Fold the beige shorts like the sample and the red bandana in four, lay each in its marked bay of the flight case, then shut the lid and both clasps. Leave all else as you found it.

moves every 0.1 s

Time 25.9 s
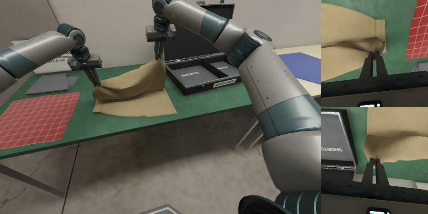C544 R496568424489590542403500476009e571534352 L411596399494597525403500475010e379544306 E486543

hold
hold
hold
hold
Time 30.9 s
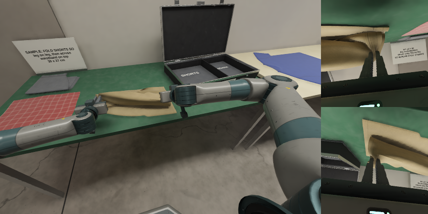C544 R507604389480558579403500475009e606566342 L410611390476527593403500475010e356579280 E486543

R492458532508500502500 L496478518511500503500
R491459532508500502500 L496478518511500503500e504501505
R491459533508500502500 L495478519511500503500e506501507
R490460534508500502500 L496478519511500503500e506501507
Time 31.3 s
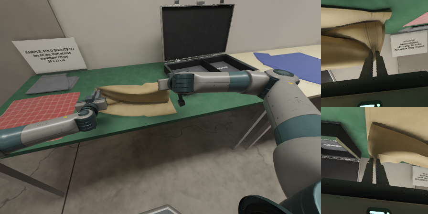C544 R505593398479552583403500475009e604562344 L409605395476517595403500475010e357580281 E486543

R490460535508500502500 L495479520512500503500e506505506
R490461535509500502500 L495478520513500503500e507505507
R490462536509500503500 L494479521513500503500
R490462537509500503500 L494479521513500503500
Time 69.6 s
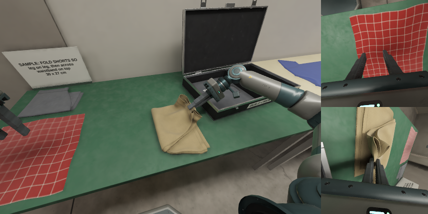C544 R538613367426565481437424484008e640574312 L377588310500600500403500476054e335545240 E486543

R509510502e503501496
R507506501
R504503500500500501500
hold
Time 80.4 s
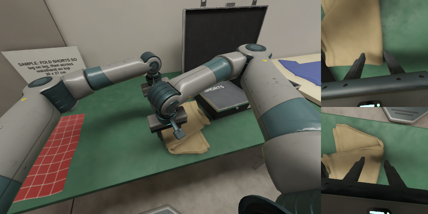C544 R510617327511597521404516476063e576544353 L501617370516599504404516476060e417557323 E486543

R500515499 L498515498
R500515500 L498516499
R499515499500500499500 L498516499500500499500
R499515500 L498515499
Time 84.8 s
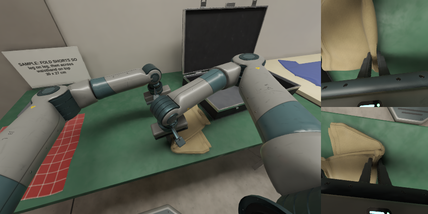C544 R514628329517596522405522476017e576551353 L505628371521598505405522477017e418565323 E486543

hold
R502501499500500500492 L501501500500500500492
R501501499
R501502499500500500494 L500502500500500500493
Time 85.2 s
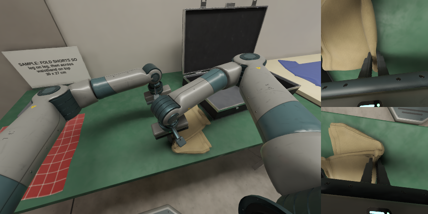C544 R515628329517596523405522476010e577551353 L505628371522598505405522477013e418565323 E486543

R501502499500500500494 L500502500500500500493
R501503498499500500495 L500503500500500500494
R501503498499500500495
R501503498499500500495
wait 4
R502500499 L501499500
R503496499 L502496501
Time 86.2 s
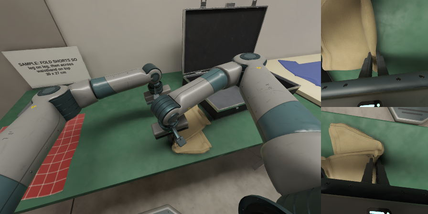C544 R515627329517596523406522476010e577551353 L505628371522597505405522477013e418565323 E486543

R505489500499500502500 L504488502500500502500
R506482501499500503500 L506481503500500503500
R507476501499500504500 L507473503500500504500
R508471501499500504500 L507470503500500504500
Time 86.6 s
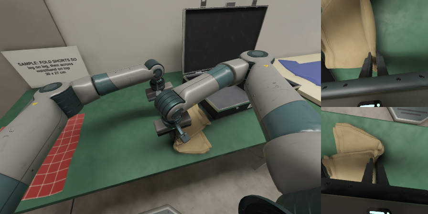C544 R516624329515596522405520476009e582548352 L506624371520598504405520477012e421561323 E486543

R508470501499500503500 L507469502499500504500
R508469502499500503500 L507468503499500504500
R507470502499500503500 L507468503499499504500
R507469502499500504500e525480489 L507468503
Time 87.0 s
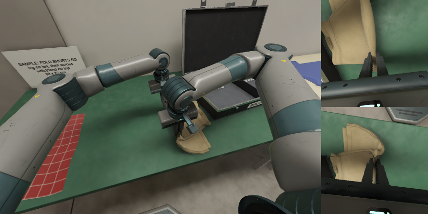C544 R519613331511597521404516476009e589542349 L509614373515599503404515476012e427555325 E486543

R507470501499501504500 L507469503500500504500
R507471501499500504500 L507471503500500503500
R505477500 L505477502500500503500
R504483500499500502500 L503483502500500502500
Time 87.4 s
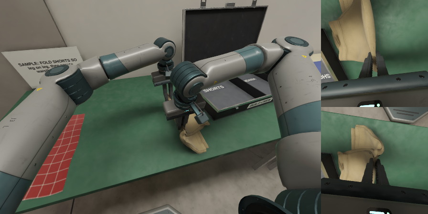C544 R521605332506598520404511475009e596536346 L511605374511599502404512476012e433549325 E486543

L501490501
hold
hold
L499498499
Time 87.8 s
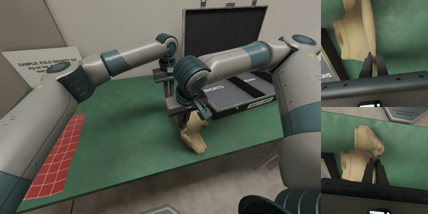C544 R522603332506598519404510476009e598535345 L512603374510599502404511476012e435547325 E486543

R499499498
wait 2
R499496498 L499496500e502495500
R499492498e501494500 L499492500e502490500
R499486498e501487500 L499485499e502485500
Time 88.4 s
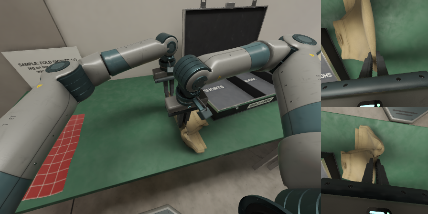C544 R522603332506598519404510476009e598535344 L512603374510599502403510476012e435546325 E486543

R499480498e501481500 L499479499e502480500
R499474498e501476500 L499473499e502476500
R499468498e501472500 L499468499e502471500
R499464498e501469499 L499464499e503468500
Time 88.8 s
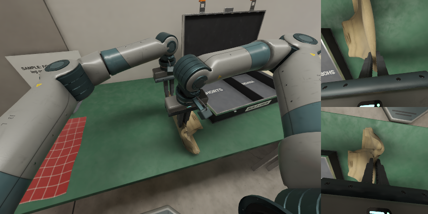C544 R522602332506598519404510476009e598535344 L512602374510599502403510476012e435546325 E486543

R499467498e501472500 L499467499e502471500
R499468498e501472500 L499468499e502472500
R499469498e500473500 L499470499e502473500
R499471498e500474500 L499471499e502474500
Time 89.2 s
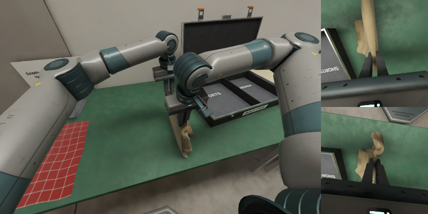C544 R522601332506598519404510476009e598534344 L512601374510599502403510476012e435545325 E486543

R499473498e500475500 L499473499e502475500
R499474498e501476500 L499474499e502475500
R499474498e501477500 L499474499e502476500
R499475498e501478500 L499475499e502477500
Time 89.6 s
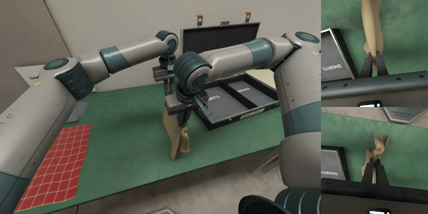C544 R522601332506598519404510476009e598532344 L512601374510599502403510476012e435543325 E486543

R499475498e501478500 L499475499e502478500
R499476498e501479501 L499476499e502479500
R499474498e501477501 L499474499e502476500
R499472498e501475501 L499473499e502474500
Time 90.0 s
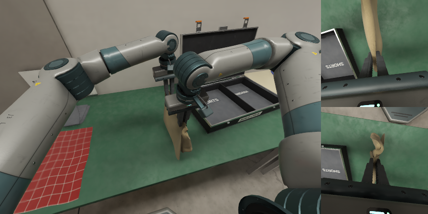C544 R522601332506598519404510476009e598534344 L512601374510599502403510476012e435545325 E486543

R499470498e501472500 L499470499e502472500
R499470498e501473500 L499470499e502472500
R499471498e501474500 L499471499e502473500
R499472498e501475500 L498471499e502474500
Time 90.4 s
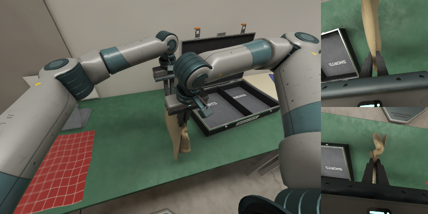C544 R522601332506598519404510476009e598534344 L512601374510599502403510476012e435545325 E486543

R499473498e501476500 L498472499e502475500
R499474498e501477500 L499474499e502476500
R499474498e501477500 L499474499e503476500
R499475498e501478500 L499475499e503477500
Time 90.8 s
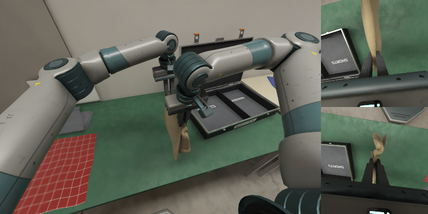C544 R522601332506598519404510476009e598534344 L512601374510599502403510476012e435545325 E486543

R499478498e501480501 L499478499e502479500
R499483498e501484501 L499483499e502483501
hold
hold
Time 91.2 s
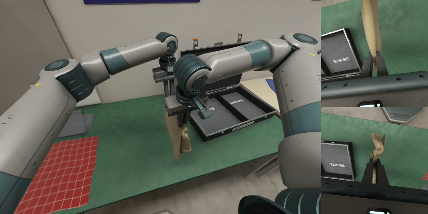C544 R522602332506598519404510476009e598535344 L512602374510599502403510476012e435546325 E486543

hold
hold
hold
hold
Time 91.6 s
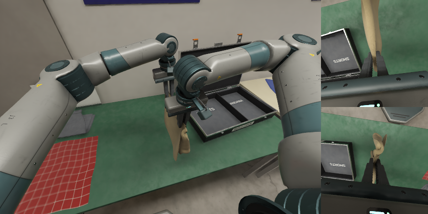C544 R522603332506598519404510476009e598535344 L512603374510599502403510476012e435546325 E486543

R499498497
hold
hold
hold
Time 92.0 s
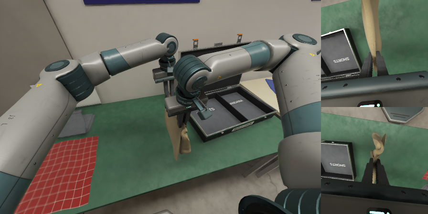C544 R522603332506598519404510476009e598535344 L512603374510599502403511476012e435546325 E486543

hold
hold
hold
hold
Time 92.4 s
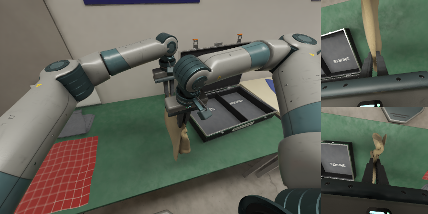C544 R522603332506598519404510476009e598535344 L512603374510599502403511476012e435546325 E486543

hold
hold
hold
hold
B500496500
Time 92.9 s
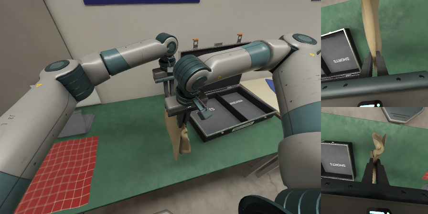C544 R522603332506598519404510476009e598535344 L512603374510599502403511476012e435546325 E486543

B501490501
R501499498 B501484502
B501479502
B501473502
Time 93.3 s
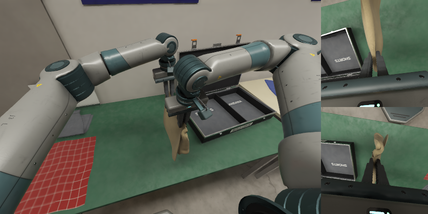C544 R522602332506598519404511476009e599535344 L512603374511599502404511476012e436546325 E486543

B502468502
B502463503
B502458504
B502453504
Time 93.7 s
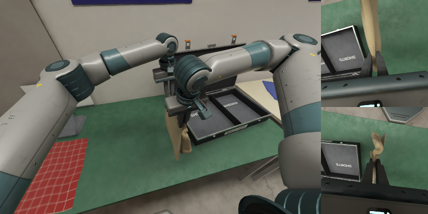C544 R522602332506598519404510476009e599535344 L512603374510599502404511476012e435546325 E486543

B503449504
B503445504
B503442505
B503439505
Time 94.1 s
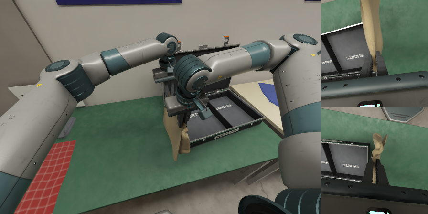C544 R522603332506598519404510476009e598535344 L512603374510599502404511476012e435546325 E486543

B504436505
B504434506
B504432506
B504431506
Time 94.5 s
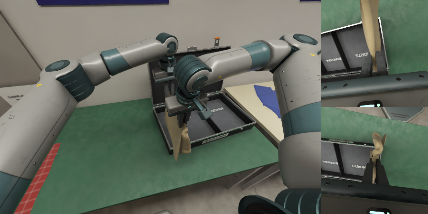C544 R522603332506598519404510476009e602535345 L512603374510599502403511476012e438546326 E486543

B504430506
B504430506
B504430505
B504431505
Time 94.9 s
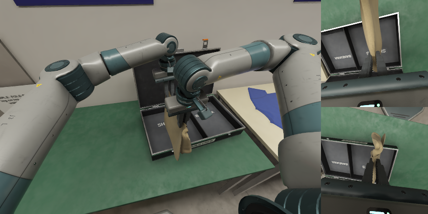C544 R522603332506598519404510476009e598535344 L512603374510599502403511476012e435546325 E486543

B503432506
B503434506
B503436505
B504439505
